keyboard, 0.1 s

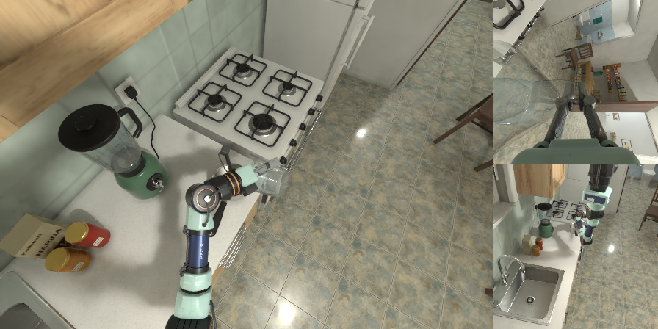R 79 549 285, 81 25 53, 34 -94 -8, 9. Base. Camera 1701, 0 89 46, 100 0 0

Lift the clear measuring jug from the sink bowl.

> a5 r2 w1 l2 x9
